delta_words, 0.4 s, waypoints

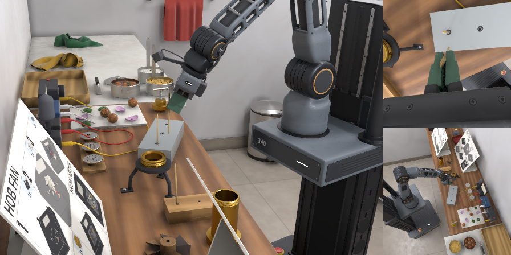R -32 418 1154, -43 90 1, 7 2 100, 3. Base. Camera 576, 1 38 92, 100 -3 0

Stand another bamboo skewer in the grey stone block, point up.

R left 20 down 19 away 67 tipaway 1 cw 4 tipleft 1 close 3
